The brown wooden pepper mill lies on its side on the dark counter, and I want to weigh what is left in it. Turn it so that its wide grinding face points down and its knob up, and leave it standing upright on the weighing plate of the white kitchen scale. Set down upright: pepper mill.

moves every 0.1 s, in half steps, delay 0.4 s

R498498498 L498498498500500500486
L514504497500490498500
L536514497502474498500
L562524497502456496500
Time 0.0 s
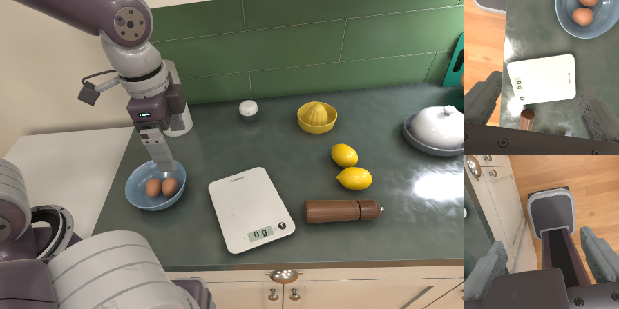C547 R477599259500600500497500400094e433500225 L460588337499600500503500600094e417488305

L584532495499442494500
L592536494497432494500
L594538496497426492500
L592536496497424490500
L586534494497426490500
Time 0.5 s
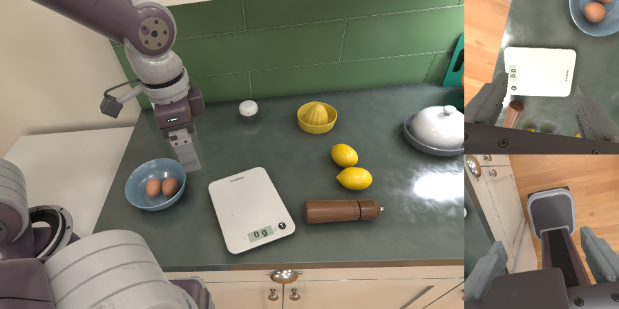C547 R477599259501600500497500400094e433500225 L470592337501600501479499598080e423489308

L584534495495426490500
L582532495493424491500
L580532495493424491500
L578532495493426493500
L576530495491426493500
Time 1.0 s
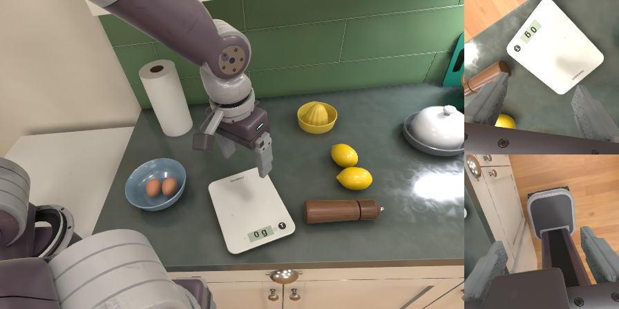C547 R478599259500600500497500400094e433500225 L495603336506600501421504561080e443498314

L574528496491424491500
L572528496489426491500
L570528496489426491500
L568528496489426491500
L568526496487426493500
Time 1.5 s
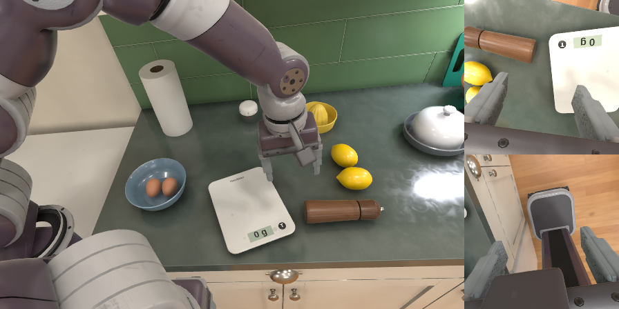C547 R478599259500600500497500400094e433500225 L517612335511599500401511494080e459510316

L566526496485426493500
L564528496485426491500
L562526497485426491500
L560524495485426493500
L552520495485436493500
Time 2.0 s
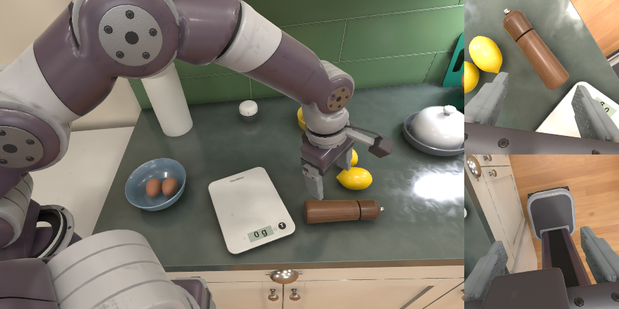C547 R477599259500600500497500400094e433500225 L537620334517599499430511430080e471524317

L538516497490452495500
L522506498494470497500
L508500499
hold
hold
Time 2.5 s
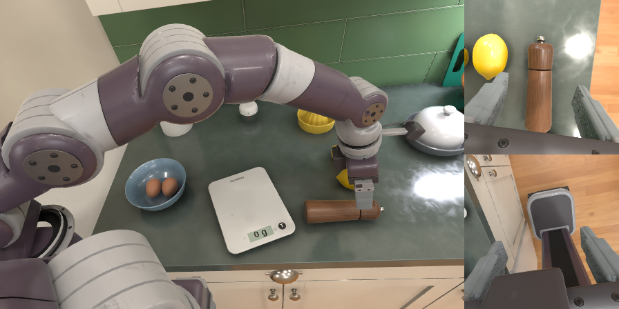C547 R478599259500600500497500400094e433500225 L553627333522598499487502401080e479540317

hold
hold
hold
L496496496
hold
hold
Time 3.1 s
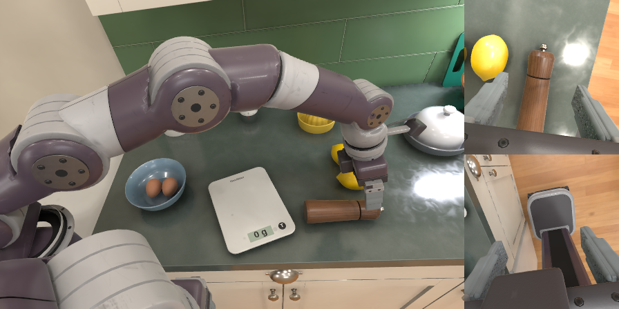C547 R477599259500600500497500400094e433500225 L555628334523597499496500400080e481544317

L496500496
L488516497
L478536498
L476560500500498500500
L478576500
L488574499
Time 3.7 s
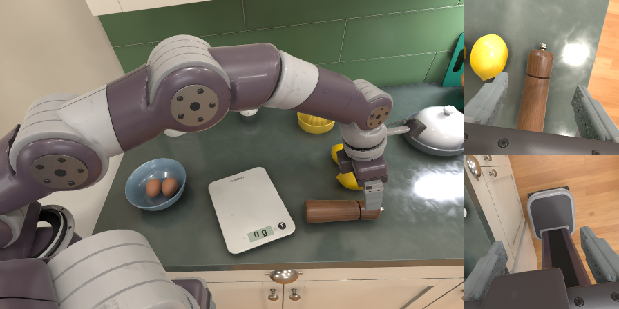C547 R477599259500600500497500400094e433500225 L554628333523597499496500400080e480543317

L496560498
L502542498
L502528498
L500514498
hold
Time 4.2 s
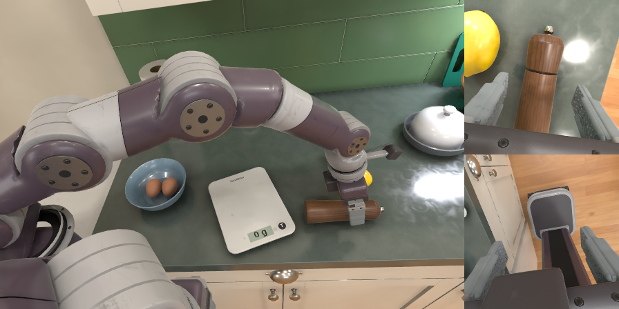C547 R477599259500600500497500400094e433500225 L550645333523597499497500400080e482550318

hold
L498496498500500500460
L498498498500500500460
L498498498500500500460
L498498498500500500460
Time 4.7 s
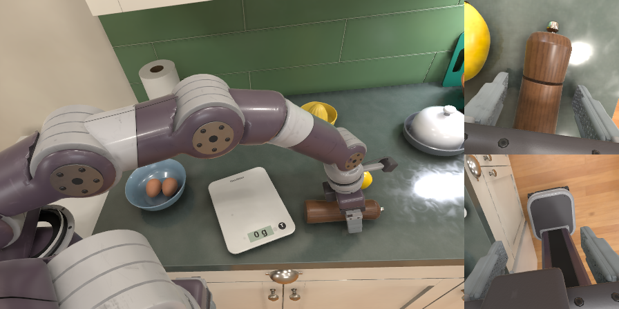C547 R477599259500600500497500400094e433500225 L551652333523597499497500400080e483557318

L498494498500500498490
L494474499500500498490
L492454499502500498490
L490448503509502489500
L486454505516504479500
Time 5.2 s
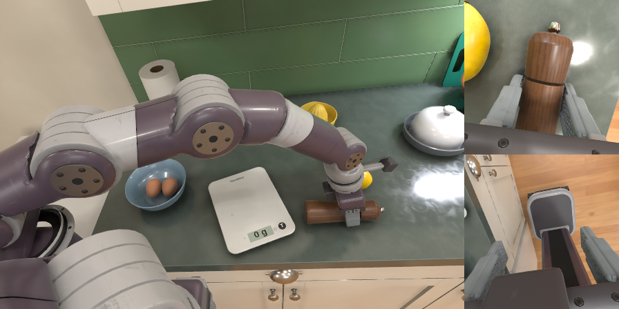C547 R477599259500600500497500400094e433500225 L551652334523597499497500400047e483557319

L486458505520506472500
L484460505520506472500
L480462506517504470500
L476462506515500469500
Re502498500 L475462508513498467500e468474497
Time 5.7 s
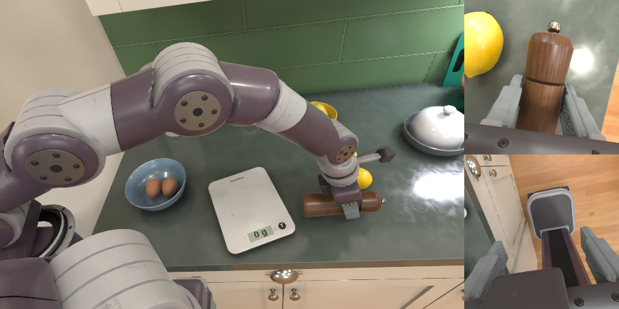C547 R477599259500600500497500400094e433500225 L549643334532595504495506400047e480544318

L471464509511496465500
L469466509509496465500
L469466509509494465500
L470472507505488467500
L472476506499482470500
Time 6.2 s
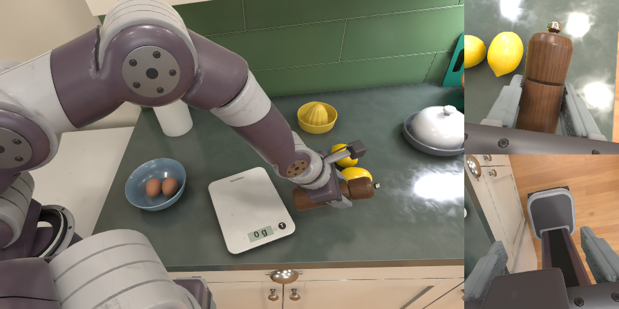C547 R478599259500600500497500400094e433500225 L544634336559579517497523403047e472531316

L472478506496478472500
L473478508494476474500
L471480509494476474500
L471480509496476472500
L469482509498474474500
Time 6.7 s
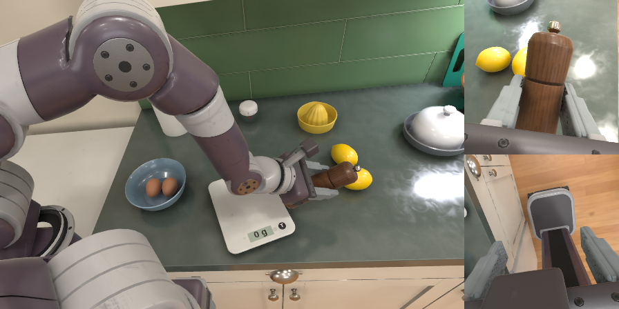C547 R477599259500600500497500400094e433500226 L536626339579556527515525404047e467530316

Re500498500 L468482507500474476500e484524473
L466482507502474476500
L463482509502472476500
L461482509502470478500
L459484508504470480500
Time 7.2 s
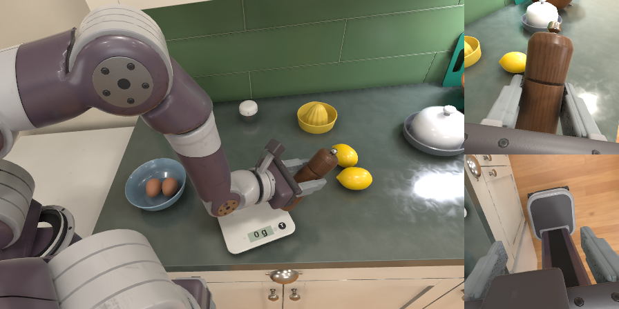C547 R477599259500600500497500400094e433500226 L528622342582538543541513410047e467533313

Re502498500 L459484508506470481500e465534469
Re502496502 L461486509508468481500e477534472
Re502496502 L461488509511468483500e498530476
L461490507511468487500
L462490507513468489500
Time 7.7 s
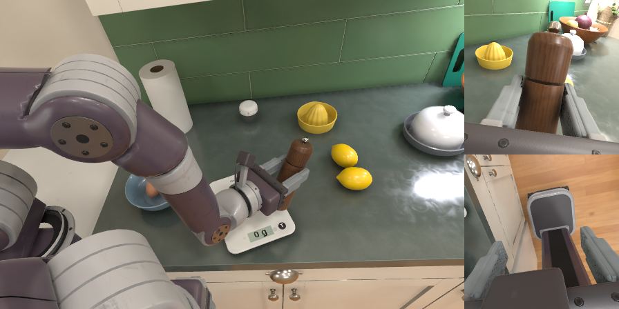C547 R477599259500600500497500400094e433499226 L518617345574519564565502424047e457541304

L464490507513466491500
L464492505513466493500
L466494503515468493500
L468494503516468495500
L470494505516466497500
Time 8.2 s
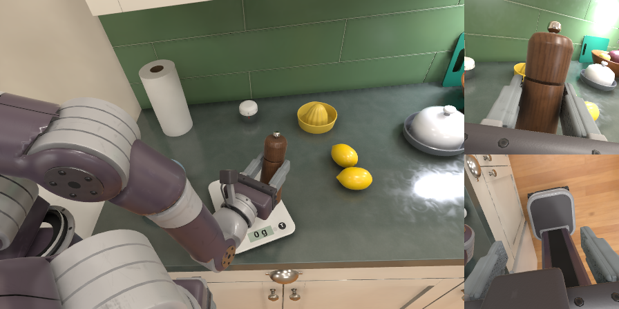C547 R478599259500600500497500400094e434499226 L508615348553502585585498447047e455549298

L472494502516466499500
L472494500516468501500
L472496500516468501500
L470498501514470503500
L464510503508480501500
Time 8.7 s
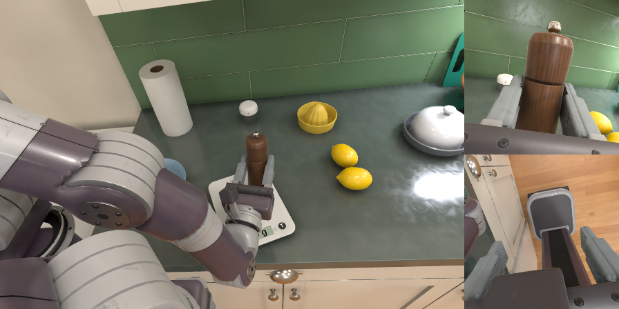C547 R477599259500600500497500400094e434499226 L499613350524487596597498476047e460558294

L462520505504492500500
L472514502
hold
hold
hold
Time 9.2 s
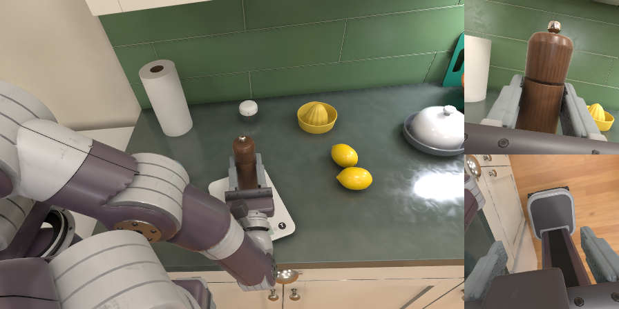C547 R478599259500600500497500400094e434499226 L491614351497475597600500503047e464567295

L498518498500500500506
L498538498
L498536500
L498526500
L498518498
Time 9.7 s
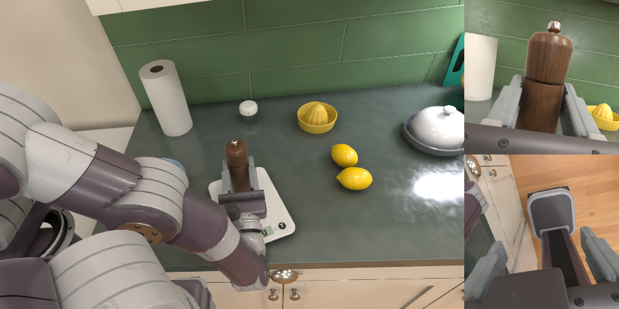C547 R477599259500600500497500400094e434499226 L488616352496474597600500504047e464569295

L496516496
L498510498
hold
L498506498
hold
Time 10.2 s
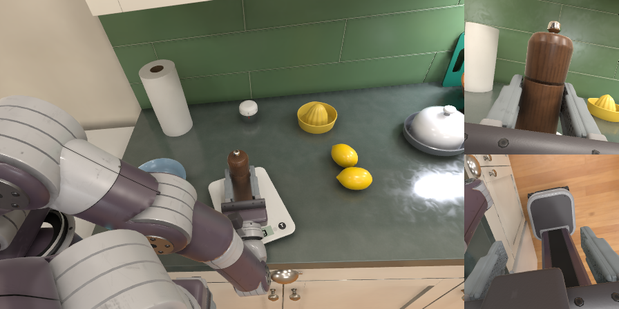C547 R478599259500600500497500400094e434499226 L488625352496474597600500504047e465577295

L498506498496500500540
L498506498496500500540
L498506498498500500539
hold
L496494498
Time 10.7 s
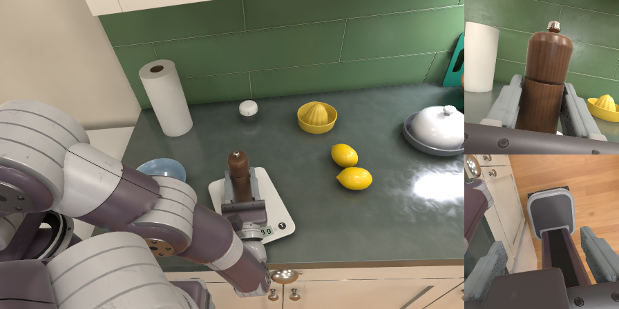C547 R477599259500600500497500400094e434499226 L488625352496473596600500504047e465578296

L497476494
L499456490
L499436486
L499420486
L499410486
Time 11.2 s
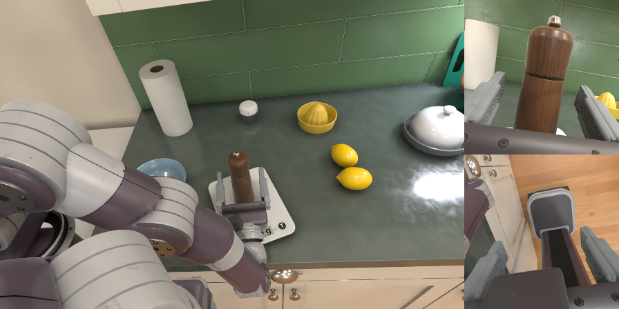C547 R478599259500600500497500400094e434499226 L488626352496475597600500504087e465578295

L499402486
L499398486
L499402488
L499420490
L497442494
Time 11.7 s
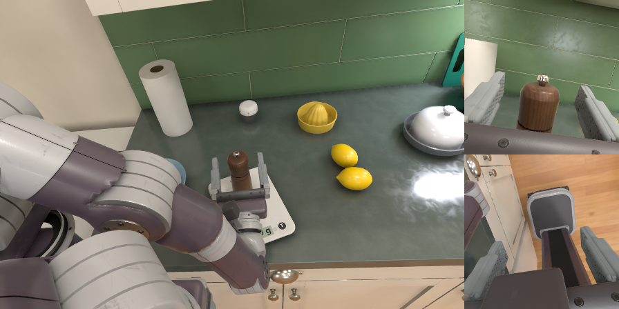C547 R477599259500600500497500400094e434499226 L488609349497475597600500503087e462561293

L498468496
hold
hold
hold
hold
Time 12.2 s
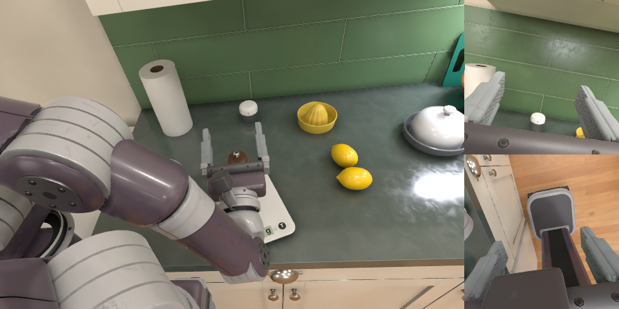C547 R477599259500600500497500400094e434499226 L488586346497475597600500503087e455543292

hold
hold
hold
hold
hold
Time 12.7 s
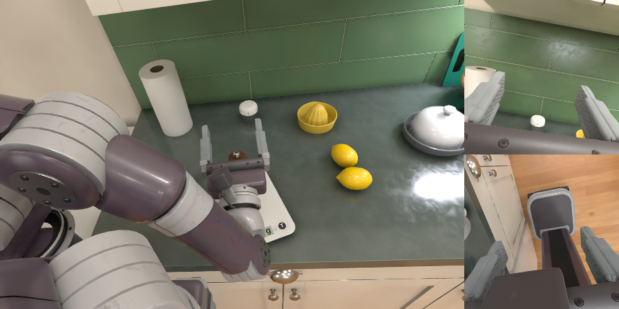C547 R477599259500600500497500400094e434499226 L488585346496475597600500504087e455542292

hold
hold
hold
hold
hold
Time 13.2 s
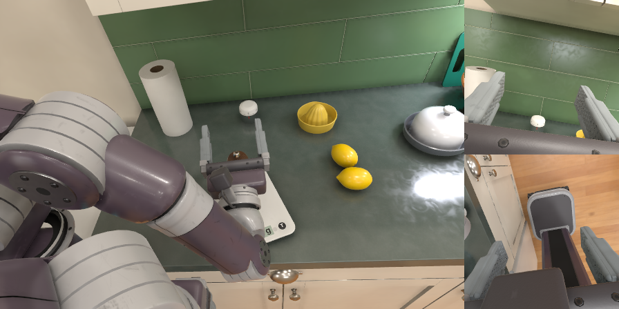C547 R477599259500600500497500400094e434499226 L488585346496475597600500504087e455542292

done
